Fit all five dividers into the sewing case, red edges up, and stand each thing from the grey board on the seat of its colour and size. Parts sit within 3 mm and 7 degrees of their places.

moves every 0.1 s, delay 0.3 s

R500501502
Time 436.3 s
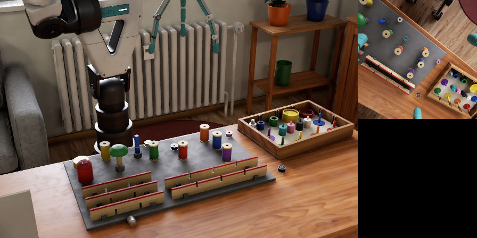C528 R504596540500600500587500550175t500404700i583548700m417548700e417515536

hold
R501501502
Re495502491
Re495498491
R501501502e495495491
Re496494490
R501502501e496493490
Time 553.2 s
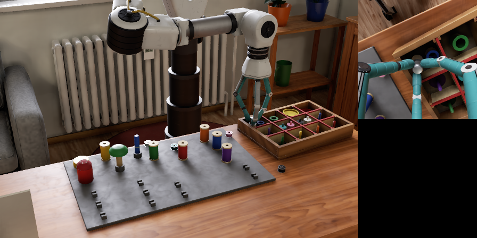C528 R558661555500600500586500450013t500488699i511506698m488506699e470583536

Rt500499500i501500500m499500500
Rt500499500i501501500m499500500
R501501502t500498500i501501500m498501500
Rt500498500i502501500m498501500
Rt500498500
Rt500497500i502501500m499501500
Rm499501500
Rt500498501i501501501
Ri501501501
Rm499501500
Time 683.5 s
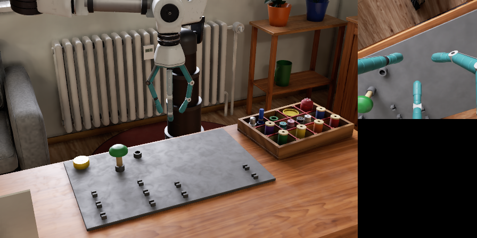C528 R493645534501600499587499450054t500466699i529517699m471517699e406561553

R440502475
R439504476
R439506475500500500500
R440511476
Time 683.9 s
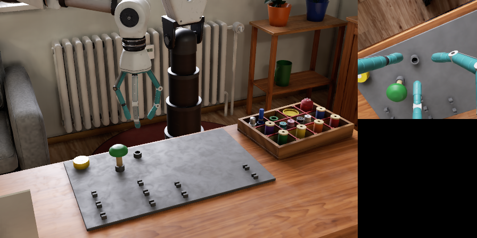C528 R470645525500600499587499450054t500466699i529517699m471517699e392557567

R442516477
R449524480500500501500
R457530483
R472531490
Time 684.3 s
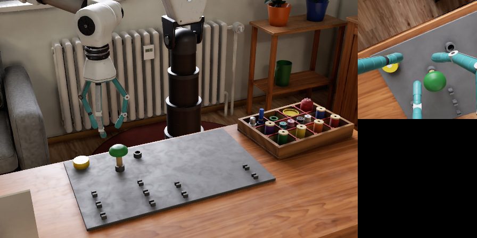C528 R451647517501600500587499450054t500466699i529517699m471517699e384552578

R485527495
R496516500
R500508502
hold
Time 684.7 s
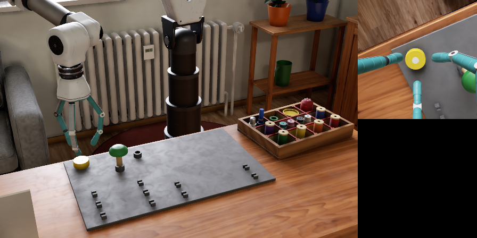C528 R434658510500600501587500450054t500466699i529517699m471517699e382551581

hold
hold
hold
hold
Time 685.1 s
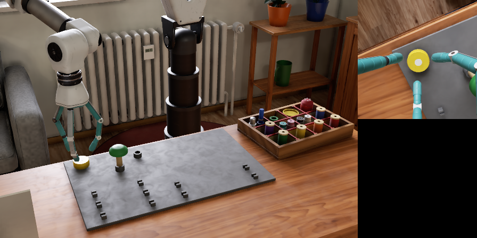C528 R433661509500600500587500450054t500466699i529517699m471517699e382552581

hold
R501499501
hold
hold
R501500502
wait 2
R501510503
R501518503
R501523502
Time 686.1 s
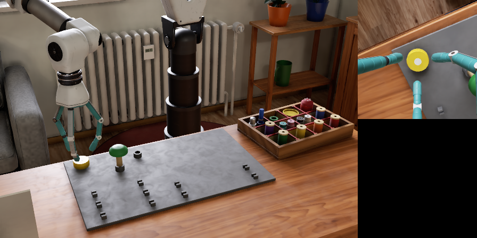C528 R434660509500600500587500450054t500466699i529517699m471517699e382552580

R500520501
R500512502
hold
R501501503
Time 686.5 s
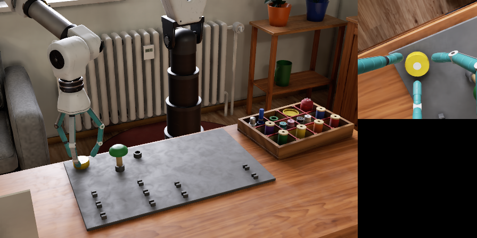C528 R434666509500600500587500450054t500466699i529517699m471517699e383553579

hold
hold
Rt500505500i496497500m504498500
Rt500510500i492495500
Rt500505500i496498500m504498500
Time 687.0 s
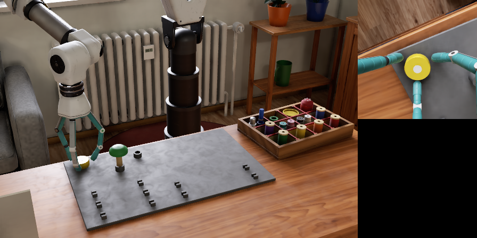C528 R434668509500600500587500450054t500466699i529517699m471517699e384554578

Rt500504500i496498500m504498500
Rt500501500i501500500m504498500
Rt500502500i498499500m502499500
Rt500506498i492496498m507496498
Rt500510497i487492496m512493496
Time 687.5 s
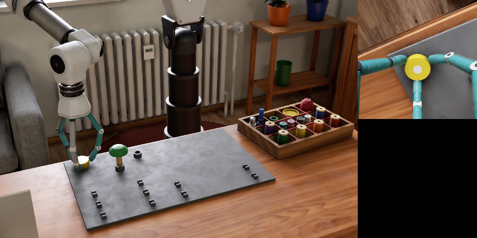C528 R434668509500600500587500450041t500474700i524514699m476514700e384554578

R501495502t500511497i486492496m514492496
R501485502
R505471503
R512457506
R524451511
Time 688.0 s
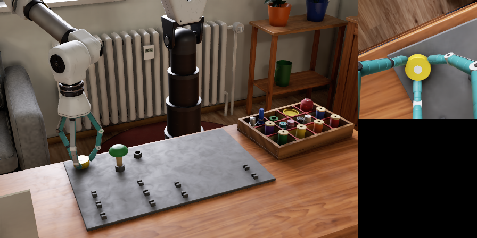C528 R434667509500600500587500450038t500476699i522513699m477514699e384553578

R537452517
R548460522
R556470524
R560479526
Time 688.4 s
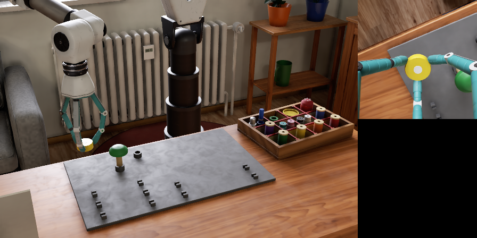C528 R439653511500600500587500450038t500476699i522513699m477514699e382551581

R563486527
R564490528
R564495528e528511463
R564498528
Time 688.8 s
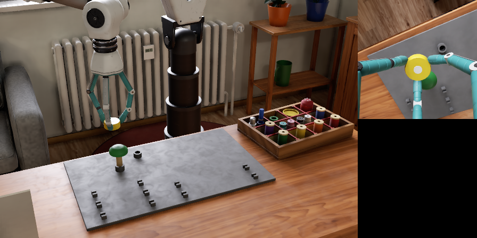C528 R458642519500600499587500450038t500476699i522513699m477514699e385553576

R564500528
R565502529
R565503529
R565503528e546513466
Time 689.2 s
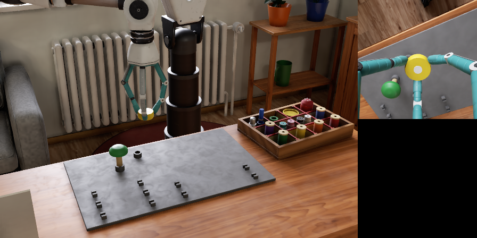C528 R481640528500600500587500450038t500476699i522513699m477514699e395557563

R564504528e549513469
R564504528500500499500e552511472
R564504529
R564504529
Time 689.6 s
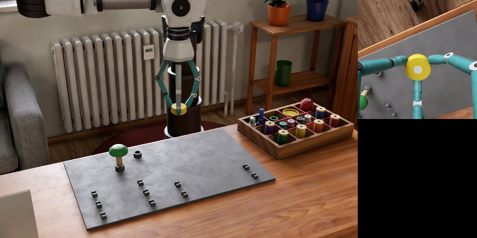C528 R504641537500600500587500450038t500476699i522513699m477514699e412562549

R564504528
R564504528
R564504528e560511491
R564504529e560509495
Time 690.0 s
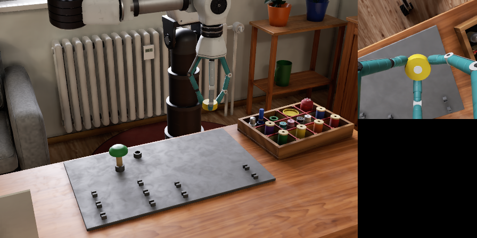C528 R526642547500600500587500450038t500476699i522513699m477514699e434567538

R564504529t500509498i486493496m514492496e558506498
R564504528
R564505528
R563507528
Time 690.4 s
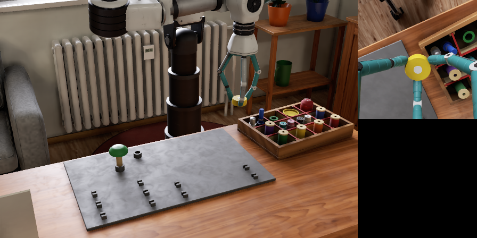C528 R546644555500600500587500450038t500476699i522513699m477514699e460571533

R562511528
R559518526
R553525523
R540529518
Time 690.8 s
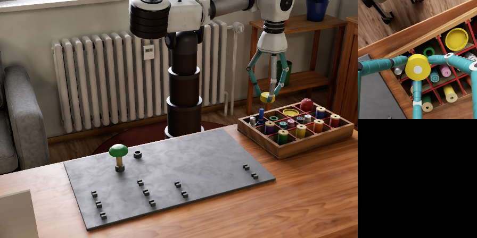C528 R572646565500600500587500450038t500476699i522513699m477514699e485573535

R524529512
R510522506e500509503
hold
hold
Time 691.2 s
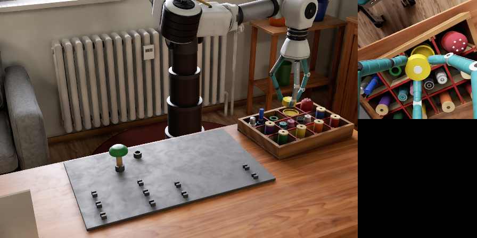C528 R589654572499600500587501450038t500476699i522513699m477514699e504578543

R500501502
hold
hold
hold
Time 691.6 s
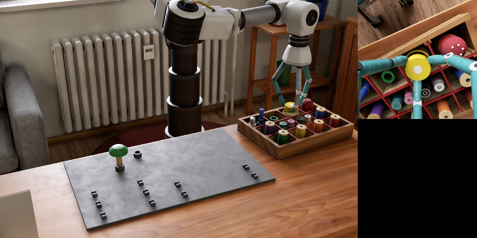C528 R591658573500600500587500450038t500476699i522513699m477514699e506580544

hold
R500501501m515493496
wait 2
R500502502
R500504502
R500505502
R501506502
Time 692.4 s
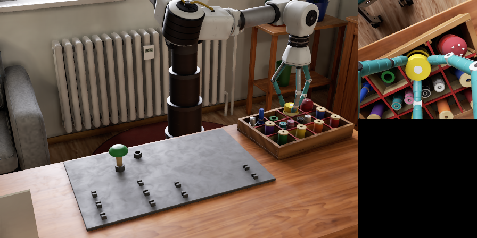C528 R591659573500600500587500450038t500476699i522513699m477514699e505580544

R501506502
R501506502
R500505501
hold
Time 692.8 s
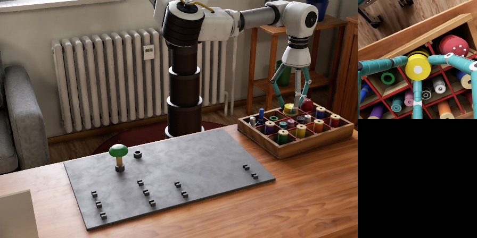C528 R590660573500600500587500450038t500476699i522513699m477514699e505581544

hold
hold
Rt500506499i489495497m511495497
Rt500502499i496498499m504498499
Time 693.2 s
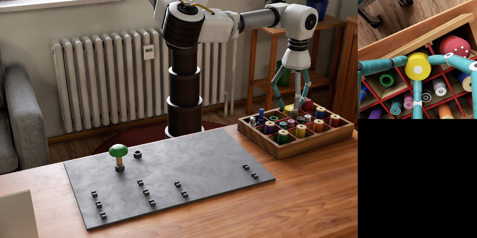C528 R590662573500600500587500450038t500476699i522513699m477514699e505582545

Rt500499500i501500500m499500500
Rt500499500i501501500m499501500
Rt500498500i501501500m499501500
Rt500498500i502501500m498502500
Rt500496500i503502500m497502500
Rt500496500m496502500
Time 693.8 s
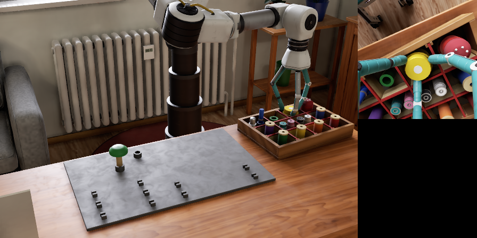C528 R590662573500600500587500450041t500474699i524514699m476514699e505582544

Rt500496500m496503500
Rt500496500i503502500
R501501502t500496501m496503501
R501500502t500496501m496503501
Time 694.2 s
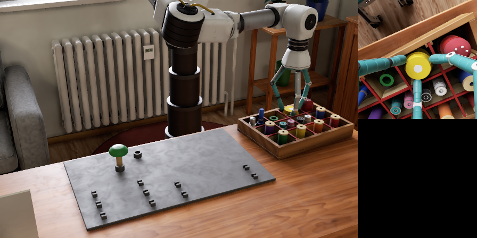C528 R590661573500600500587500450044t500473699i525515699m475515699e505582544

R501499502t500495501
Ri502501501m496504501
Rt500496501
Rt500500501i500500501m497503501
Rt500502500
hold
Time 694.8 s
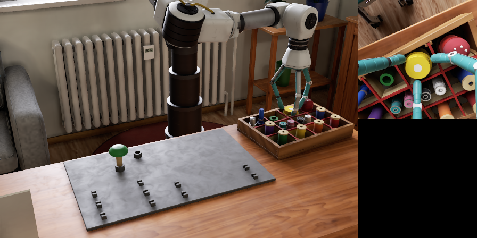C528 R591661573500600500587500450050t500469699i527516699m472516699e505582544

R501501501t500499500i502501500m496503501
hold
Rt500498500i503501500m495504501
Rt500499500i503501500
Rt500499500
Rm497501501
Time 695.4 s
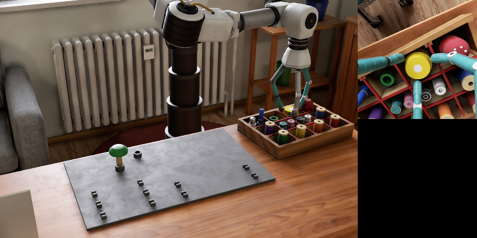C528 R591661573500600500587500450051t500468699i527516699m471517699e506582544

hold
Rm498500500
R500500501t500497500i503501500m496501500
R500492502
R499482501i504502500
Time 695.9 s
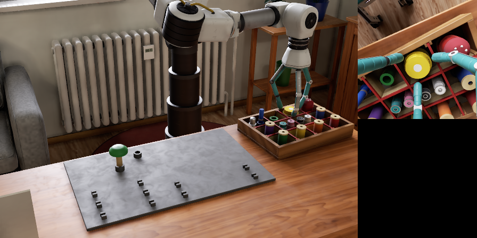C528 R591661573500600500587499450056t500467699i529517699m468519700e506582544

R491472496t500499500i501501500m502499500
R479468490m503498499
R464473482i499500500
R452482476m502499500
